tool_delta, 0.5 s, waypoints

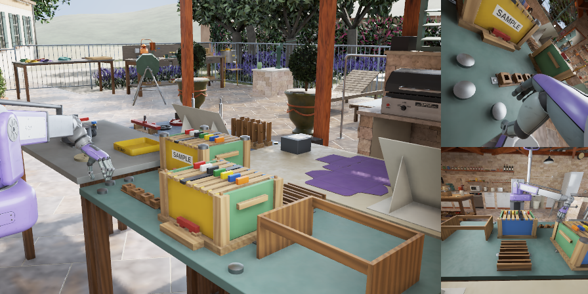R -473 551 1659, -2 99 -10, 99 0 -17, 55, tips 15 13 122, 21 82 123, 4 82 123, -13 83 120, -28 85 106. Base. Camera 1398, 0 25 97, 100 0 0

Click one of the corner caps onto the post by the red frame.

R508499549500500500501t500499500i500500500m500501500r500501500l500499500 B500500500
